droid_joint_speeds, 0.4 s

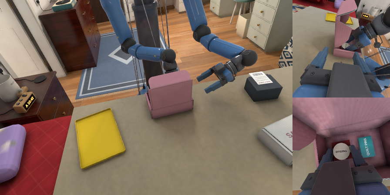R joints -38 11 90 -18 -75 35, 533 51 52, 53 3 -85, 6 -100 0, 61. L joints 19 24 71 66 -106 -91, 563 178 142, 6 -91 -42, -100 -7 2, 82. Torso joints 617. Base. Camera 1227 -103 716, -75 0 -66, 12 98 -14

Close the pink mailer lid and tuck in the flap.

[0.01, -0.07, 0.25, 0.03, -0.16, -0.09, 0.30, 0.00, -0.01, 0.01, 0.00, 0.00, 0.00, 0.13, 0.000, 0.000, 0.000, 0.000]
